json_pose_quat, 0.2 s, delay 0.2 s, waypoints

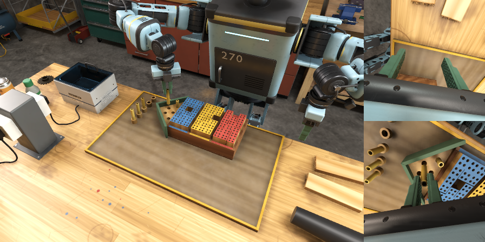R 329 -247 162, -1 0 -100, -62 78 1, 13. L 335 296 185, 0 -1 -100, 100 0 0, 70. Base. Camera 1028 187 800, -63 -33 -71, -45 89 -2
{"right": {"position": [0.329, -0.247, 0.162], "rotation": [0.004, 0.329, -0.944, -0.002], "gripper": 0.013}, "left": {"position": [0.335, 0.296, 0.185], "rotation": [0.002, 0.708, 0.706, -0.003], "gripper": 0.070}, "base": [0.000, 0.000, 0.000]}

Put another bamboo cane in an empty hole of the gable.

{"right": {"position": [0.329, -0.247, 0.144], "rotation": [0.003, 0.328, -0.945, -0.002], "gripper": 0.000}, "left": {"position": [0.336, 0.296, 0.186]}, "base": [0.000, 0.000, 0.001]}
